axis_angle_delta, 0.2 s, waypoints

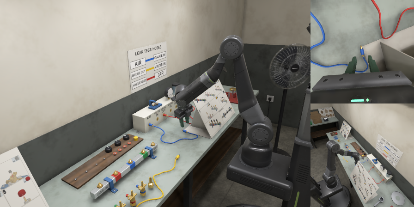R 484 1 74, 6 -25 -97, -25 -94 23, 34. Base. Camera -152 1133 742, 56 -74 -38, -81 -59 -5

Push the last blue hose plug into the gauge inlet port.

position: 0.1 -0.4 -1.8; gripper: 2.9
base: 0.0 0.0 0.0
